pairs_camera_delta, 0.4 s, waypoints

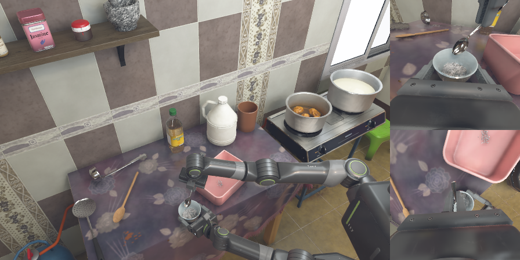R -12 254 1265, -5 59 80, 95 28 -14, 6. L -19 366 1282, -59 -28 75, 78 -44 45, 95. Camera 1165, -3 -75 -67

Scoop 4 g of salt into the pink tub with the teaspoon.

R: position x=+1 y=+34 z=+23 rotation rx=+4.7 ry=-0.2 rz=-0.7 grip=-1 | L: position x=+0 y=+0 z=+1 grip=-8
